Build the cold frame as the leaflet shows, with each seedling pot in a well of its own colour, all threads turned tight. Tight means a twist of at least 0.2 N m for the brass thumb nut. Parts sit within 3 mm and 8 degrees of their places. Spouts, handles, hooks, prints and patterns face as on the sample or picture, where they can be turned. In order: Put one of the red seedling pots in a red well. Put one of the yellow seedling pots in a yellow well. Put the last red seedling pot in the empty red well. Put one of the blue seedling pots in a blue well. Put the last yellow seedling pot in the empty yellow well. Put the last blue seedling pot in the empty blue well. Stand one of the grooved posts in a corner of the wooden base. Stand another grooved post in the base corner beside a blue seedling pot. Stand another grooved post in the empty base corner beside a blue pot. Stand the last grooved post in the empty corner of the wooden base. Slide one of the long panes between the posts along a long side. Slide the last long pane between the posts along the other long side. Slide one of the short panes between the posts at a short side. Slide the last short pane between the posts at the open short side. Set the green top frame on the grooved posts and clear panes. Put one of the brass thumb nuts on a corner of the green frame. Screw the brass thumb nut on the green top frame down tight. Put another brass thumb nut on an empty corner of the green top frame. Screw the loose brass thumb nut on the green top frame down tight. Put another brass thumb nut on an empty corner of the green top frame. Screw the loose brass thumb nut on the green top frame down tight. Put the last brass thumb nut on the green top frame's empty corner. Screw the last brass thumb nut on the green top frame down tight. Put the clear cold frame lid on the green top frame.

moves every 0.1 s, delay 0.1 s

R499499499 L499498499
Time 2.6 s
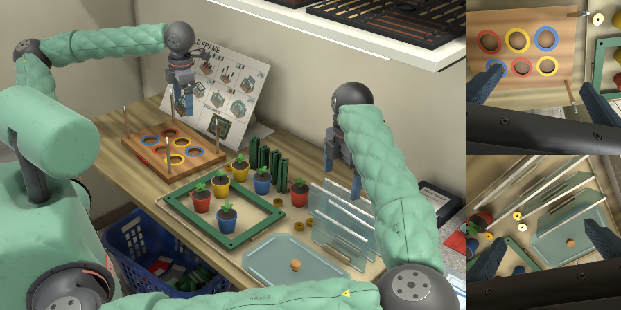C533 R564682497500600500538500407110e563643371 L462682595500600500538500407110e342653623

hold
L499499499
hold
L498499498
L498499498
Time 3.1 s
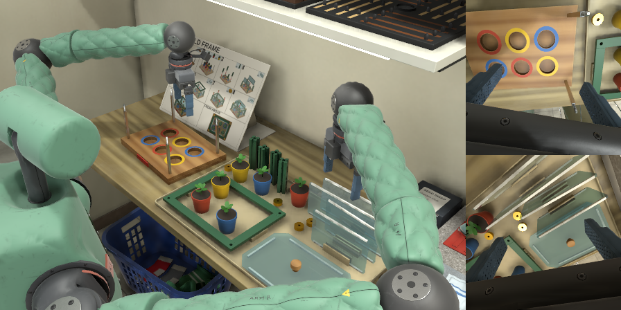C533 R564682497500600500538500407110e563643371 L462682595500600500538500407110e342653623

L498500499499499499500e500497499
L498500499
L497500499499499499500
L497501498e500499500
L497502498499499499500e499498499
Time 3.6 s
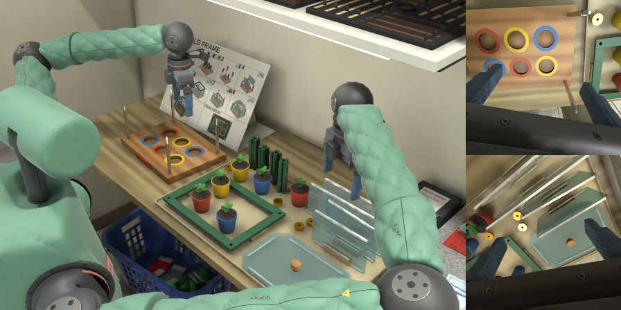C533 R564682497500600500538500407110e563643371 L461683595501600498539498408110e341656624

L497501498498499499500
L497501498498499499500
L498502498498499499500e500501500
L498502498499499499500e499498499
L497502498498499499500e499500499
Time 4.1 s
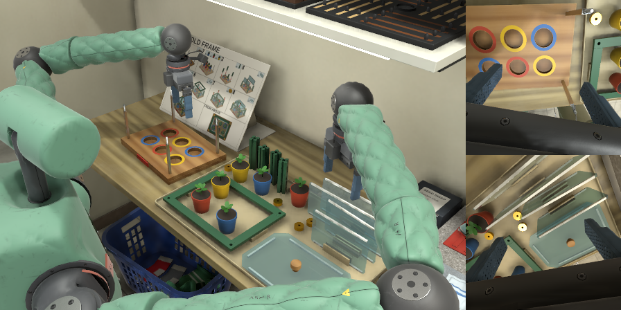C533 R564682497500600500538500407110e563643371 L461684595503600495541494409110e340660624

L497503497498499499500
L498503497498498499500
L498504496498499499500e501505501
L498504496497499499500e500506501
L499503495497499499500e502509502
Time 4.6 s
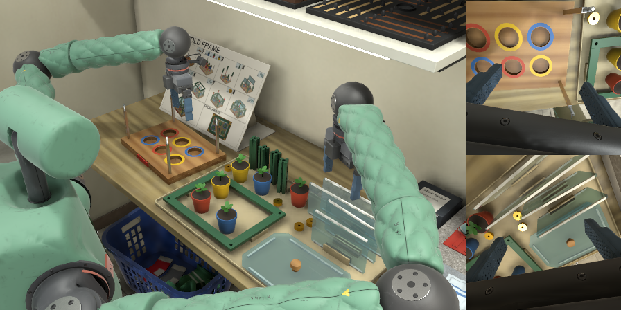C533 R564682497500600500538500407110e563643371 L461687594505599491542490410110e339663624

L500503495497499499500e505515504
L500504494498499499500e507518505
L501504494498499498500e508520505
L501504493497500498500e509521505
L502503492497500499500e511525507
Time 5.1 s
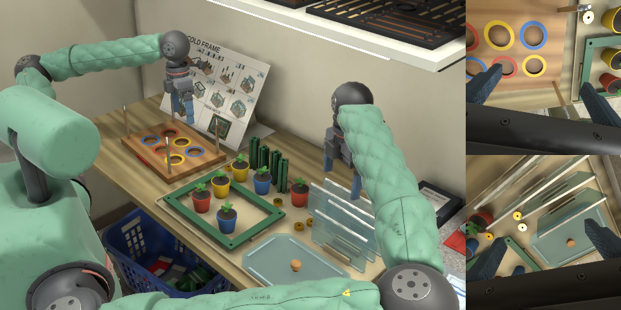C533 R564682497500600500538500407110e563643371 L462689591508599486543484411110e339668625

R500498498 L503503491497500499500e513525508
L504504491497500499500e514524507
L505503490497501499500e515523506
L505502489498501499500
L506502488498501499500
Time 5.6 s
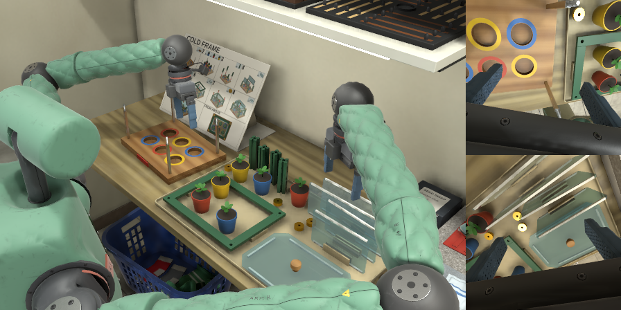C533 R564682496500600500538500407110e563642371 L465691587509598481542479412110e344676627

Re501503505 L506502488498501499500e516518506
L507501487497501499500
L508500485497501498500
L509500484e521514506
Re501501505 L509500484498502499500e521511506
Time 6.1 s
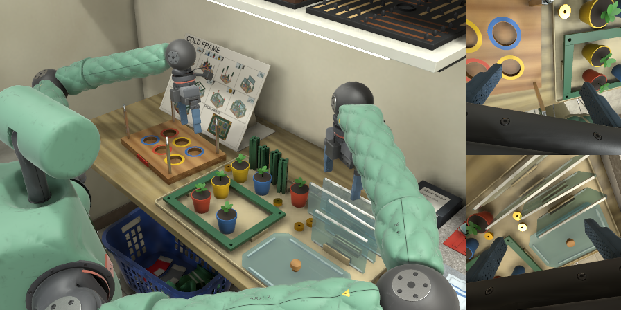C533 R564682496500600500538500407110e563642371 L469693580511597477540474412110e350682629

L509499485498502500500e522509506
L509499484498502500500e523509506
L509498483499502499500e522506505
L508498483499502499500e522505504
L508496483499502500500e522504505
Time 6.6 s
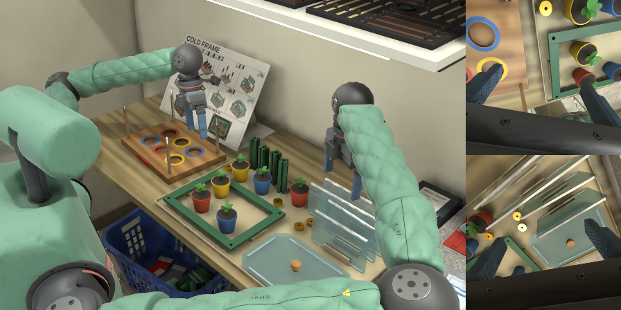C533 R564682497500600500538500407110e563642371 L474693573511596474537472412110e359685632

L508496483500503500500e523502505
L508496483e522499504
L507496483500502500500e522498503
L507496483500503500500e522496503
L507496483501503500500e522495503
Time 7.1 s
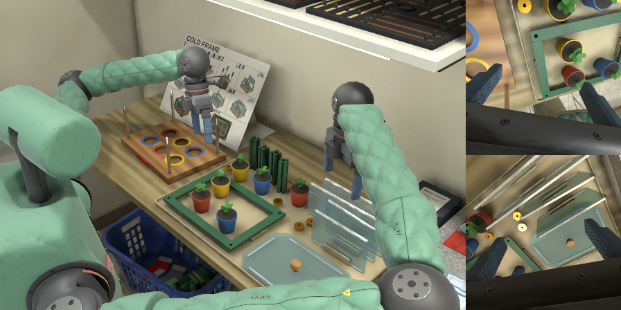C533 R564682496500600500538500407110e563642371 L479692564509596473533472410110e369683633

L507495483501502500500e523494503
Re501502505 L506495483501502501500e521492502
L505495483502502501500e522491501
L505494485502502500500e521490500
L504494485502502500500e519489500
